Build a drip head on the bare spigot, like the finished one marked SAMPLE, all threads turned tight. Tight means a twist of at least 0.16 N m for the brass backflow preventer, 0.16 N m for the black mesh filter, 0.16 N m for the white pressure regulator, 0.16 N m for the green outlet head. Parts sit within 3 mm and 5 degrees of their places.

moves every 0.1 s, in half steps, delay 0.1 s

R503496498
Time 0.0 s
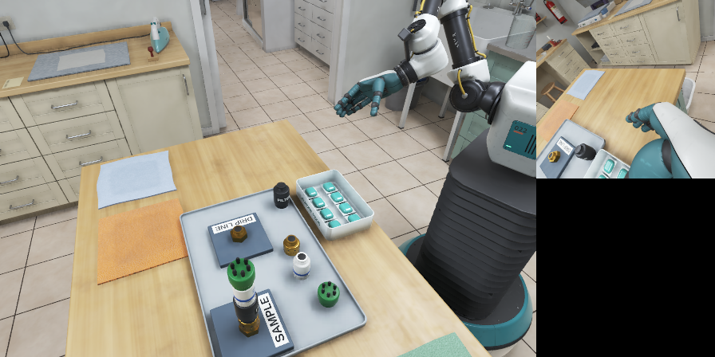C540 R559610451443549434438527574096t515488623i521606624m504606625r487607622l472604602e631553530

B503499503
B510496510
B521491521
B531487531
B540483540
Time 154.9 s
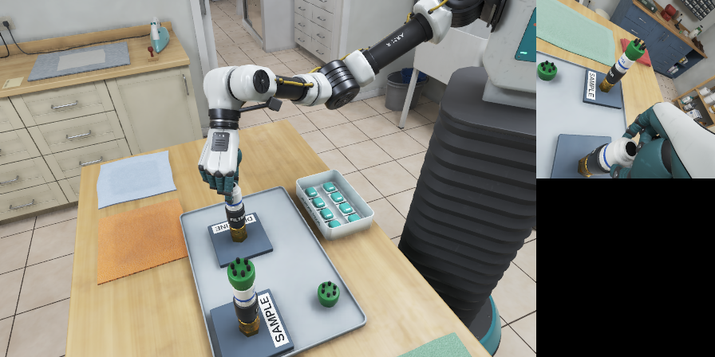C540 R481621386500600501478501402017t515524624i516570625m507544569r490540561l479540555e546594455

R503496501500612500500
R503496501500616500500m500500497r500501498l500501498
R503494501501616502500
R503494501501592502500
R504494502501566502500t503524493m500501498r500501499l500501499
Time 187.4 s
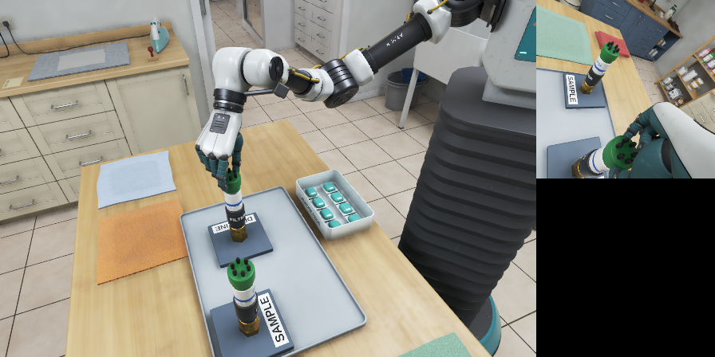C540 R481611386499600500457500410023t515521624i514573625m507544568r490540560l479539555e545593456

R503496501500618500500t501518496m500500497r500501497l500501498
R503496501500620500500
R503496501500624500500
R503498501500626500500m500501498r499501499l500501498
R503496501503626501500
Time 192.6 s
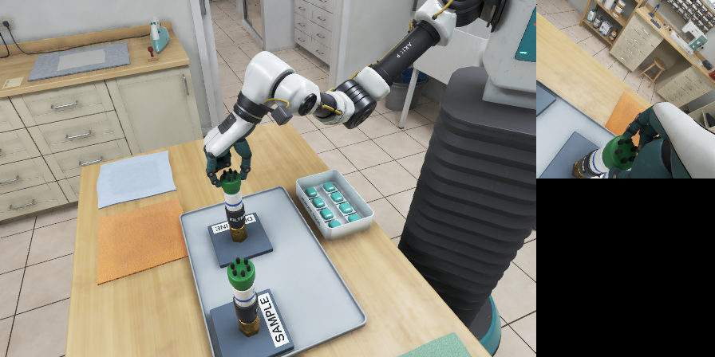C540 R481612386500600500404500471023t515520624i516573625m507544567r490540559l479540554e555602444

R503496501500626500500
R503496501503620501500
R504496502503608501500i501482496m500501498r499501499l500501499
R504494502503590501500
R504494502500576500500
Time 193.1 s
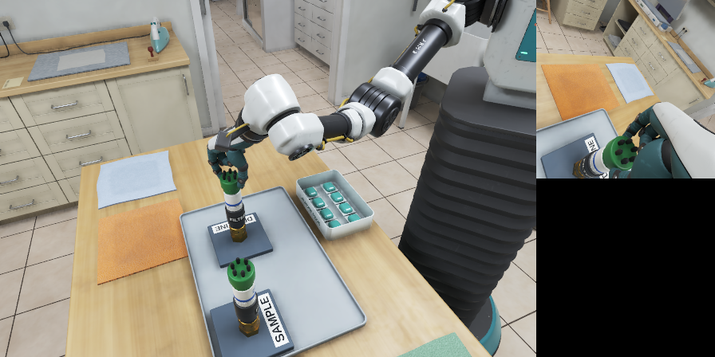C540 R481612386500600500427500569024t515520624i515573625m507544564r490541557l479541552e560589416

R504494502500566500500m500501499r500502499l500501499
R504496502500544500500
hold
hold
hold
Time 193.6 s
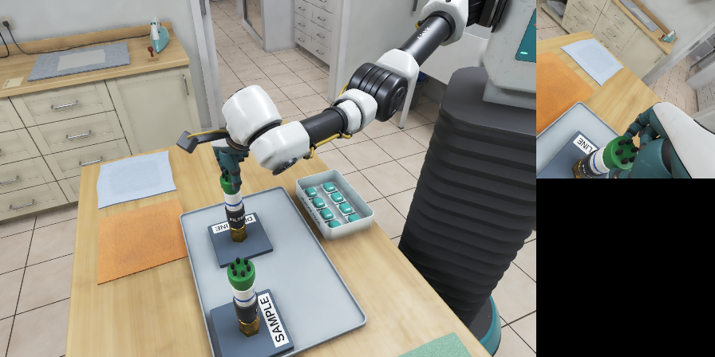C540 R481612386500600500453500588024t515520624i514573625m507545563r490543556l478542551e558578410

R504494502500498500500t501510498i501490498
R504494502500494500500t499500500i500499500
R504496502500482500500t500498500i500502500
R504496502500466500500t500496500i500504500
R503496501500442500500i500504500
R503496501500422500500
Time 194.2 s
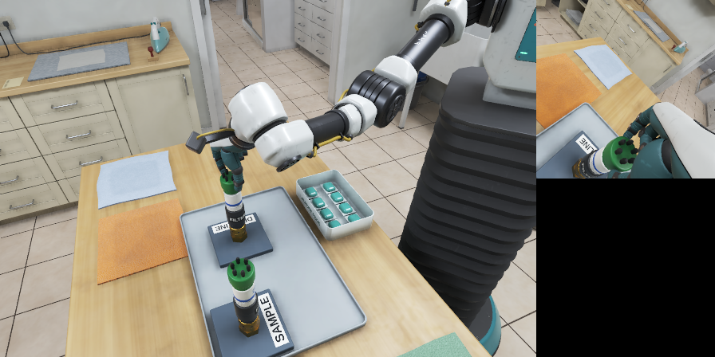C540 R481612386500600500439500579029t515516624i514576625m507545563r490543556l478542551e559582413

R503498501500406500500i500502500m500499504r500499502l500499501
R504496502500390500500m500499506r500498506l501498505
R504496502500380500500i501501500r500499504l500499504
R503494501500374500500i501500500m500500506r500497504l500499503
R503496501500374500500t501501500m500500505r500498504l500500502
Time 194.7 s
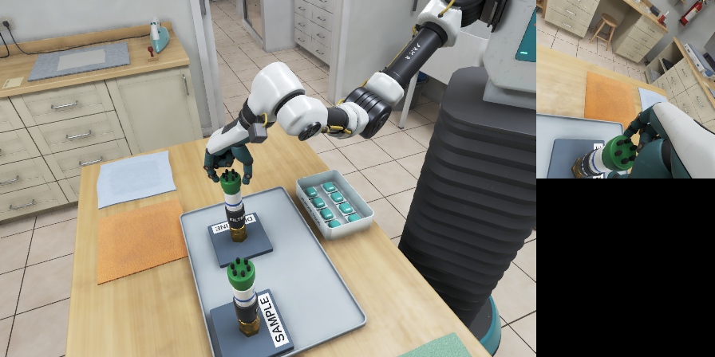C540 R481612386500600501400500493032t515515624i515578625m507544569r490541561l478540555e558602436

R502496499498374501500m500499505
R504496499499376498500
R504494499499380498500r500500502l500500502
R503494501499388498500
R502494499497394499500r500501501
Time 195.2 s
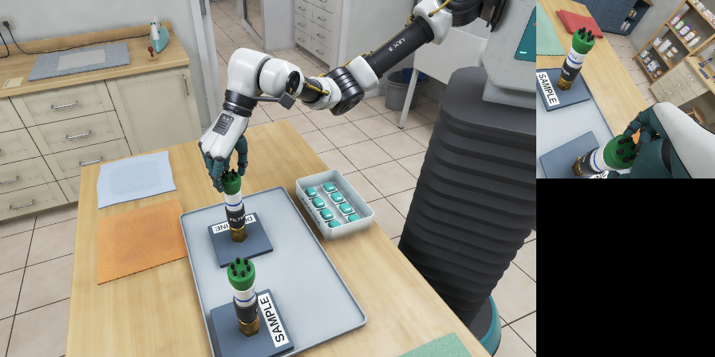C540 R482612386499600502455501411030t515515624i515578625m507543574r490539565l478540558e547595455

R502494499496404498500r500501501l501500501
R502494499496436498500
R504494499
R506496501l500499501
hold
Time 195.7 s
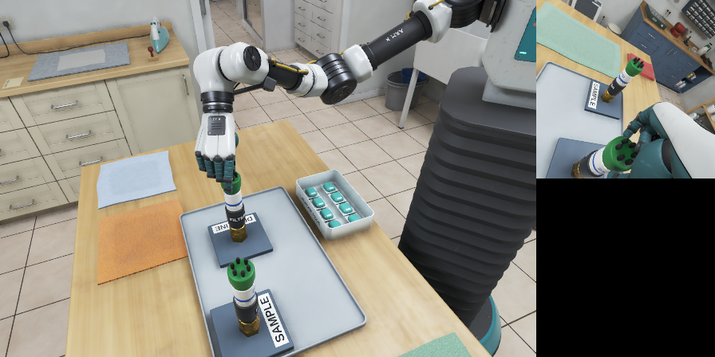C540 R481612385500600499499499400030t515516624i515578625m507543574r490540566l479540559e543588451

hold
hold
hold
R500496500
R501496502
hold
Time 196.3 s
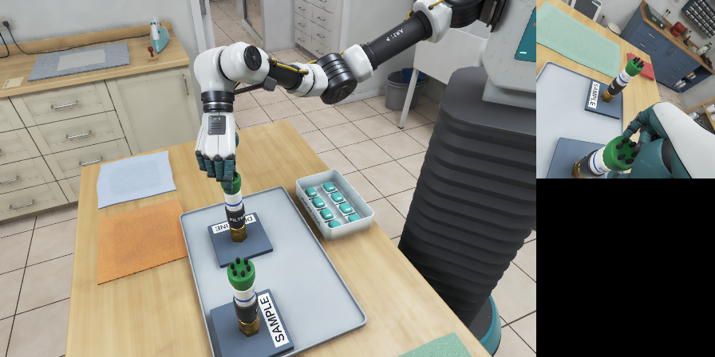C540 R481612386500600499499499400030t515516624i515578625m507543574r490540566l479539559e543588451

R504498502501500502500
hold
hold
Rt500505500i500495500
R506496501500502500500
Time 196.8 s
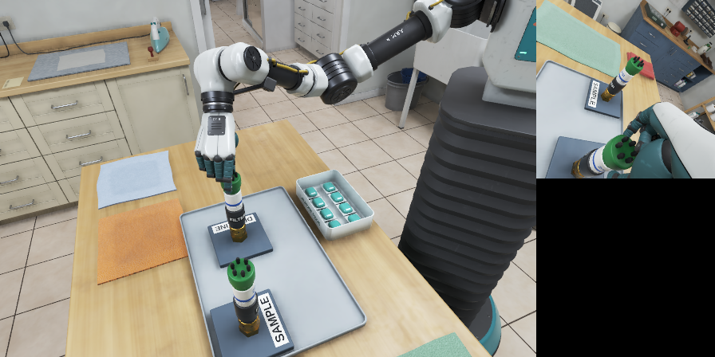C540 R481612386499600500499500400030t515516624i515578625m507543574r490540566l479539559e543588451

R506494501500504500500i500495500
R506494501500508500500t500499500i500499500
R504494499500516500500t501506499i501492499m500500499r500500499l500500499
R503496501500528500500t501513498i501486497m500500497r500500497l501501498
R503496501500556500500t501519496i502481495l501501497
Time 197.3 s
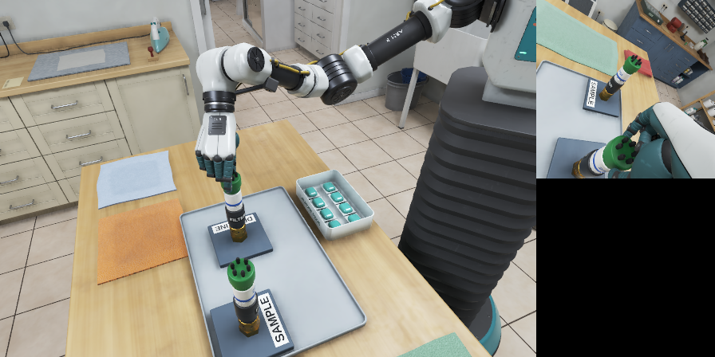C540 R481612386500600500493500400025t515519624i515574626m507543574r490540566l479539559e543589452

R504496502500584500500m500500497r500500497
R504496502500606500500t502519496i502481496m500500497r500500497l500500498
R503496501500614500500m500500497r500500497l500500498
R503496501500620500500m500500497r500500497l500500498
R503496501501622502500m500500497r500500497l500501498
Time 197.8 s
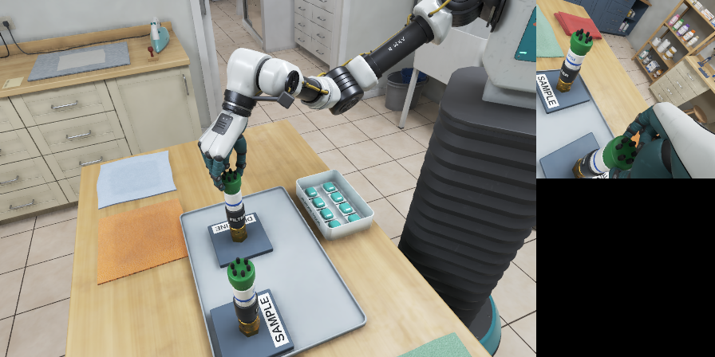C540 R481612386500600500431500428023t515520624i515573625m507543569r490540561l479540555e550599453

R503496501501624502500
R503496501501626502500m500500497r500501497l500501498
R503496501503626501500
R503496501502622499500
R503496501502606499500m500501498r499501499l500501498
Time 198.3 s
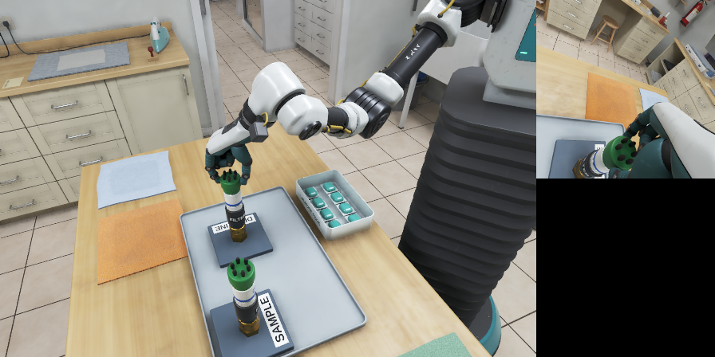C540 R481612386500600499403500524023t515520624i515572625m507543565r490541557l478541552e560599428

R504496502501588502500
R504496502501576502500
R504496502500566500500m500501500r500502499
R504494502500544500500
hold
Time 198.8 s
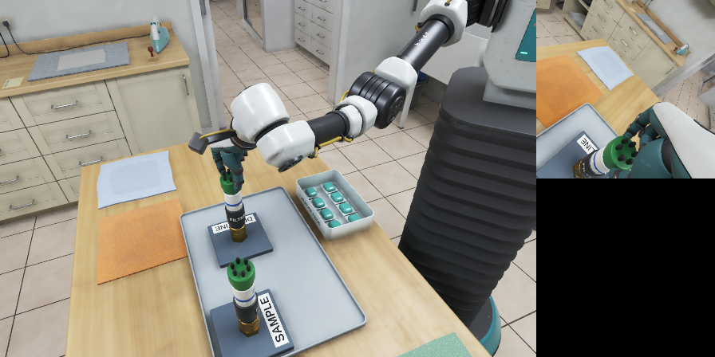C540 R481612386499600500445500584024t515520624i515572625m507545563r490542556l478542551e559581412

R504496502500504500500
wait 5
R504494502
hold
hold
R504494502500498500500t501510498i501491498
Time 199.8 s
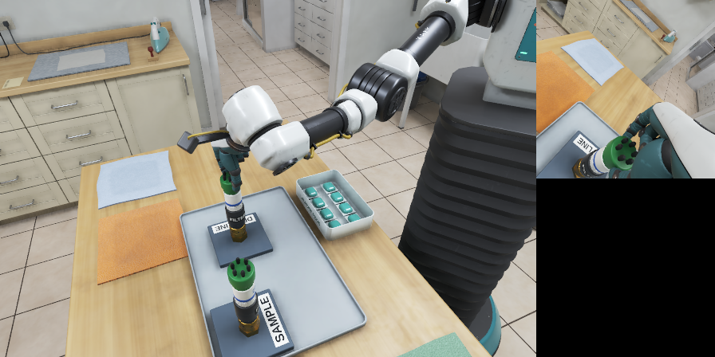C540 R481612386500600500452500588024t515520624i515573625m507545563r490543556l478542550e559578410

R506494501500494500500t499500500i500499500
R504494502500482500500t500498500i500502500
R504494502500466500500t500496500i500504500
R504496502500442500500t500496500i500504500
R504498502500422500500
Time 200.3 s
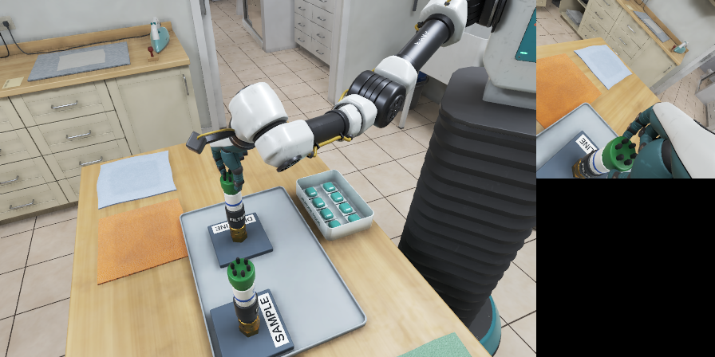C540 R481612386500600500439500579029t515517624i515576626m507545563r490543556l478542550e559583413

R503498501500406500500t500499500i500502500m500499503r500498502l500499502
R503496501500392500500m500500506r500499504l500499503
R503496501500382500500m500500506r500498507l501498506
R503496501500374500500m500500506l501499503
R503496501500372500500m500499505r500500504
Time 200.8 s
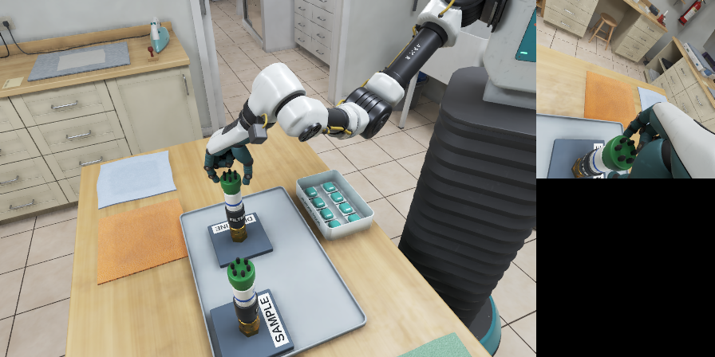C540 R481612386500600501400500505032t515515624i515578626m507545569r490541561l478540555e560600430

R503494501500372500500m500499504r500500502l500500502
R503494501499376498500r500500502
R504494499497382499500r500500502
R504496499498388497500m500500501r500500502l500500502
R502496499498394497500r500499501
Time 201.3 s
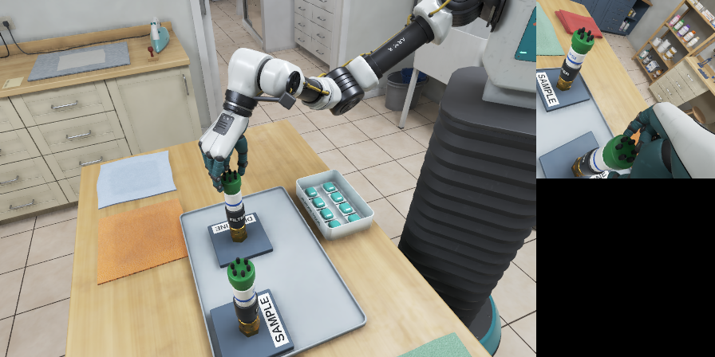C540 R482612386499600501446500416031t515515624i515579626m507544574r490541565l478540557e549598454

R502494499499398498500r500499501
R502494499497406499500
R503496501500414500500l501499501
R503494501500436500500
R507494500500466500500
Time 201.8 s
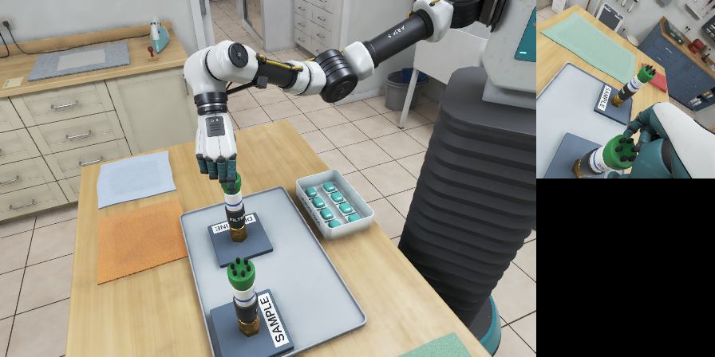C540 R481612386500600500526500404031t515515624i515579626m507544574r490540566l479539560e541581443

hold
hold
hold
R503498501500502500500t500505500i500495500
R503498501500504500500
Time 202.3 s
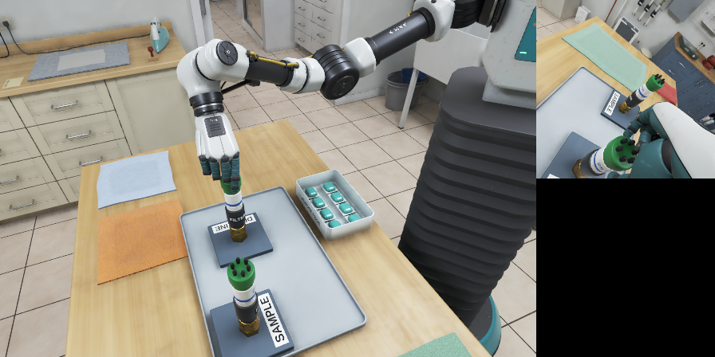C540 R481612386500600500531500405031t515515624i515578626m507544574r490540566l479539560e541579441

R504496499500504500500t500505500i500494500
R504496502500506500500t501500500i500497500
R504496502498514501500t501508499i501491498m500500499r500500499l500500499
R504496502498528501500t501518497i502482496m500500497r500500497l500500497
R502496503500556500500t502525494i503476493l501500497
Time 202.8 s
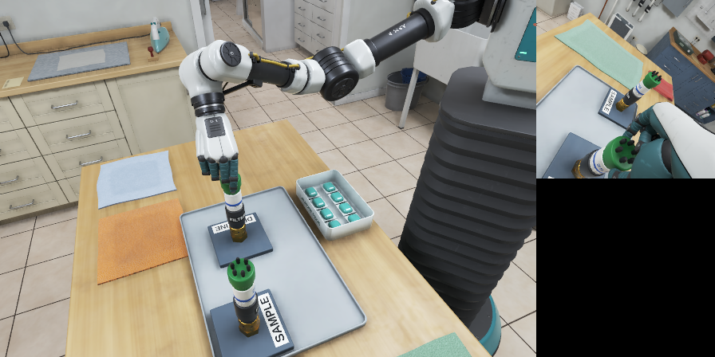C540 R481612386500600500524500403025t515519624i515573625m507544574r490540566l479539559e541581443

R502496503500582500500m500500497r500500497
R504496502500598500500t503525493i503475493m500500497r500500497l501501497
R504496502498604501500m500500497r500500497
R503496501500608500500t503524494m500500497r500500497
R503496501500614500500m500500497r500500497l500500498
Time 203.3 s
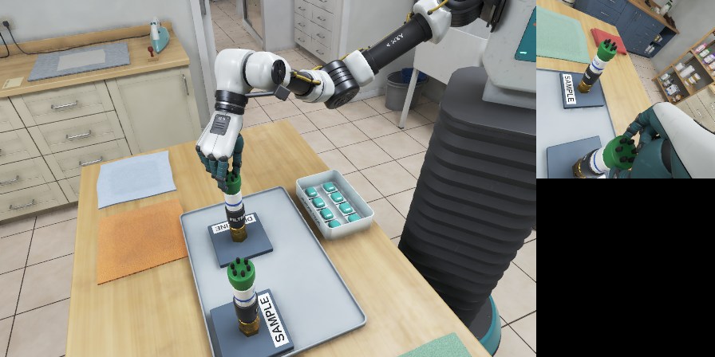C540 R481612386500600500453500412022t514521624i515573625m507544569r490540561l479540555e546594456

R503496501500620500500
R503496501501622502500m500500497r500501497l500500498
R503494501501600502500
R503496501501570502500
R502496503500548500500m500501498r499501499l500501499
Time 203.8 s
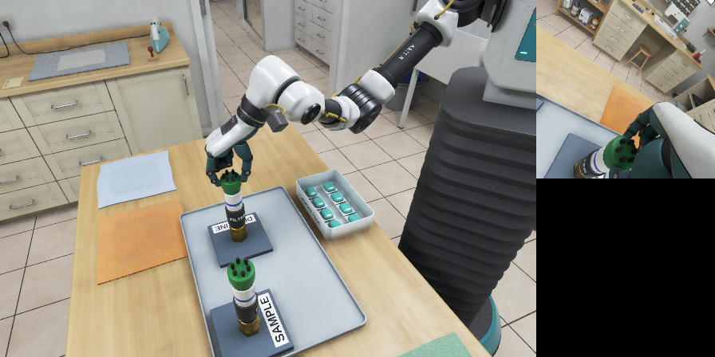C540 R481612386500600499401500483023t515521624i515573625m507544565r491540557l479540552e557603440

R502494503502540499500
R504494502502540499500
R503494501501540502500r500502499l500501499
R504494502501532502500
R504496502500522500500
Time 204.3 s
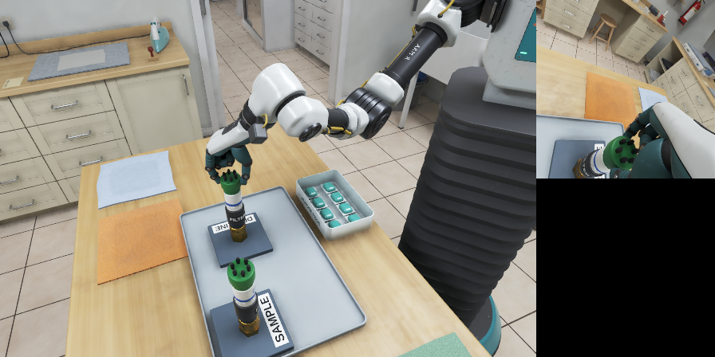C540 R481612386499600500402499520023t513520624i515572625m507545563r490542556l478542551e560600429

R504494502500514500500
R504494502500514500500
R504496502500498500500t506525493
hold
hold
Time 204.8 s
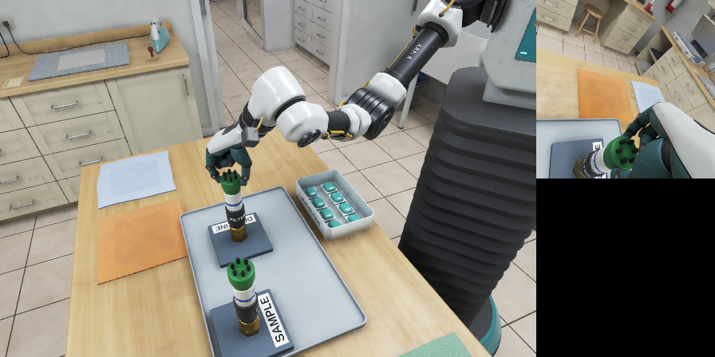C540 R481612386500600500403500525023t513520624i516572625m507545563r490543556l478542551e560599427

hold
hold
R503496501500508500500
R503496501500516500500
R503496501500522500500t506525493
R504494502500524500500
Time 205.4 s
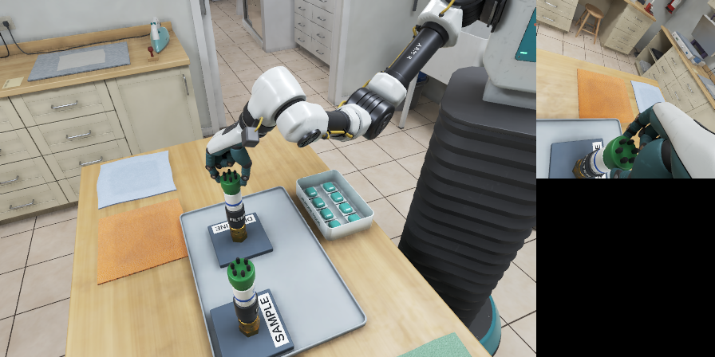C540 R481612386500600500404500528023t513520624i516572625m507545563r490543556l478542551e561599427

R504496502500524500500
R504496502500522500500
R504494502500518500500t508525493i502476493
R504494502500514500500
R504496502500510500500
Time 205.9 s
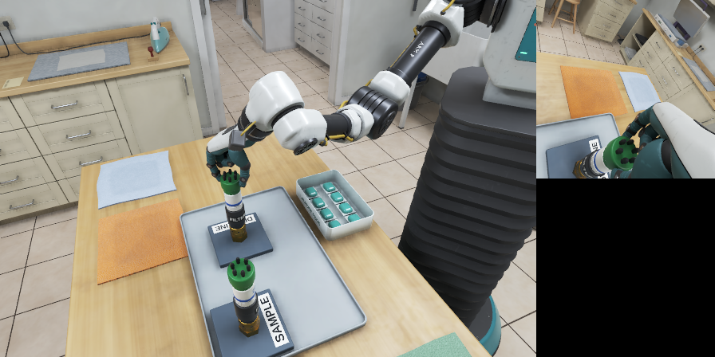C540 R481612386500600500410500544023t512520624i516572625m507545563r490543556l478542551e561596423

R504496502500508500500t510525493
R504494502500508500500
R504496502500500500500
hold
hold
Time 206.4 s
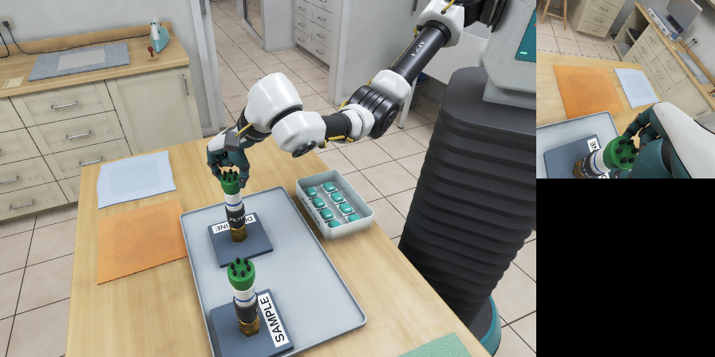C540 R481612386499600500412500548023t514520624i516572625m507545563r490543556l478542551e561596422

hold
R503496501
Rt508524494i502478494
R503496501500500500500t504512498i501489498
R503496501500498500500t500499500i500501500
R504496502500498500500t500498500i500502500
R504496502500498500500t500496500i500504500
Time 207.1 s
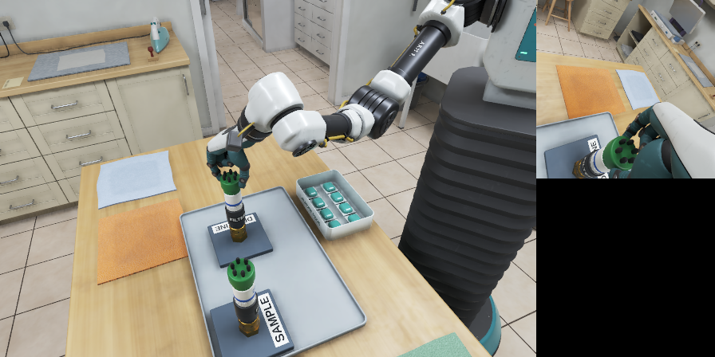C540 R481612386500600500411500547025t514519624i516573625m507545563r490543556l478542551e561596422

R503490501500494500500t501489500i500511500m500499503r500499502l500499502
R503482501502486499500t501486500i500514500m500499507r500499504l500499503
R503470501506466498500t501490500i500510500m500498507r500497505l501498506
R504460499511442498500t500496500m500500506r500499506l500500504
R504456499513422498500m500500505l500500502
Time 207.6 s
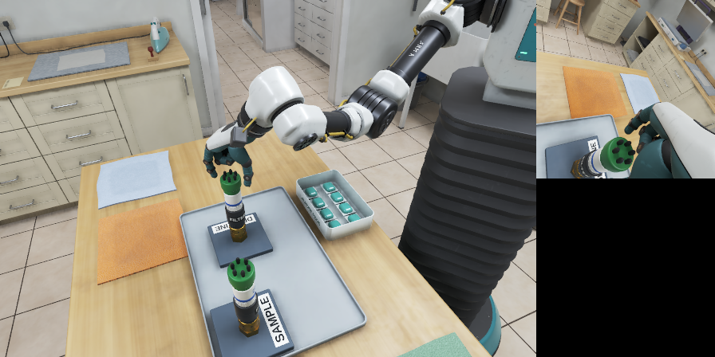C540 R481610386500600501407500537045t515506624i516587626m507543569r490541560l478540554e560596423

R507456500513414498500t500501500i499500500r500500504l500500502
R512460504513410501500r500500502
R519464507514410503500r500500502
R524468508513410506500l500500502
R527470509513408508500
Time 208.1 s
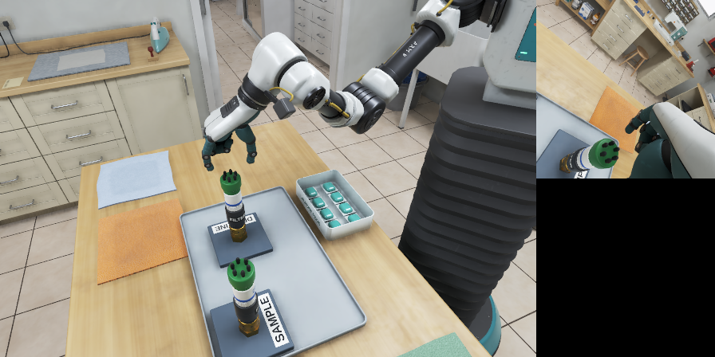C540 R483601387495599512406500467045t515506624i515588625m507543574r490540565l478540558e556598434

R529476512511410510500
R531478515509410511500l501499501
R535480520507408510500
R539482523505410511500
R541484526503412512500
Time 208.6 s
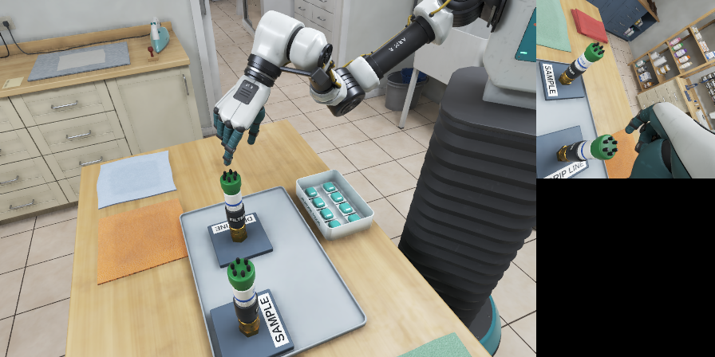C540 R489595390475596510463500407045t515506624i515588625m507543574r490541566l479539560e546594463

R546488527500416512500
R547492529501434509500
R546496527499466503500
R535500517497488499500
R522502507499498498500
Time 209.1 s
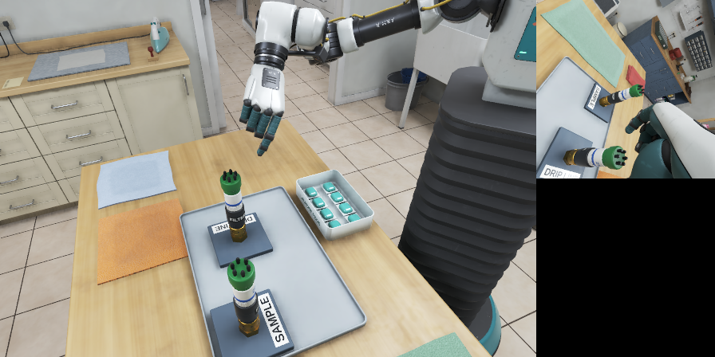C540 R500593396465594495515501401045t515506624i515588625m507543574r490541566l479539560e540568494

R510502501
hold
hold
R499496498
hold
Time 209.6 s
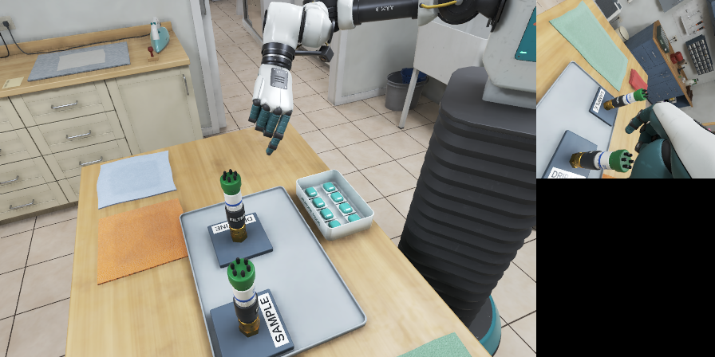C540 R502594397466594495515500401045t515506624i515588625m507543574r490541566l479539560e540562497

hold
hold
hold
hold
hold
